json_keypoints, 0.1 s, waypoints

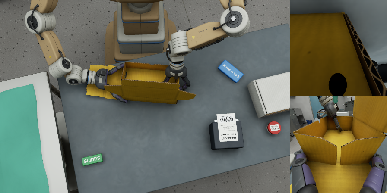R 413 -64 22, 9 97 -23, 100 -10 -1, 126, tips 0 -86 139, 0 88 137. L 452 146 3, 50 2 -86, 8 99 7, 5, tips 0 15 128, 0 -7 126. Base. Camera 789 1 1280, -24 1 -97, 3 100 0
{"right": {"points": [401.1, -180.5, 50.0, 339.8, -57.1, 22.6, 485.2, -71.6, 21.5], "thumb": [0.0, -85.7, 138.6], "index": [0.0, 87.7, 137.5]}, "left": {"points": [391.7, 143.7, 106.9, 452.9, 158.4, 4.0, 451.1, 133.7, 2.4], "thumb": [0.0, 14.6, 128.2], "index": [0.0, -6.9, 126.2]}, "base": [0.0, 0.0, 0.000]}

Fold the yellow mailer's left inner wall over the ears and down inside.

{"right": {"points": [402.1, -178.6, 49.8, 340.6, -55.3, 22.3, 486.0, -69.6, 21.3], "thumb": [0.0, -81.8, 140.6], "index": [0.0, 82.7, 140.5]}, "left": {"points": [389.3, 137.5, 91.8, 454.1, 153.9, -8.4, 452.9, 134.1, -10.4], "thumb": [0.0, 4.3, 124.3], "index": [0.0, 2.6, 121.6]}, "base": [0.2, 0.2, 0.000]}
